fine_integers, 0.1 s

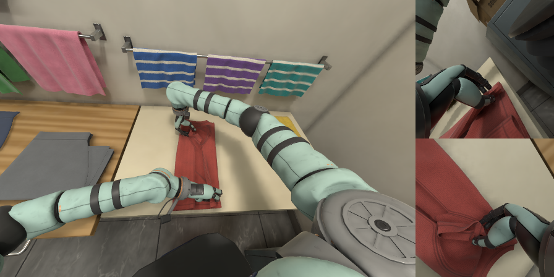R 595 -192 772, -24 -63 -74, 26 69 -67, 32, tips 13 18 106, 19 63 108, 3 64 107. L 286 -157 768, -16 -42 -89, 32 83 -45, 13, tips 13 -26 104, 19 -51 105, 4 -52 106. Base. Head -26 39. Camera 193 -38 1266, 53 -34 -78, -42 -90 10
59499,-19200,77198,-5116,-27665,10652,3249,1259,1846,10561,1916,6286,10768,285,6423,10724,28554,-15676,76844,-5469,-29278,6995,1275,1312,-2614,10430,1852,-5101,10547,354,-5196,10560,0,0,0,-4486,6811

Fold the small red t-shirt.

59462,-19199,77222,-5115,-27667,10649,6596,1268,-150,10415,1738,7792,10547,355,8027,10513,28514,-15687,76858,-5472,-29276,7000,3061,1293,-1779,10473,1746,-6057,10533,356,-6064,10482,-7,-14,-3,-4480,6815
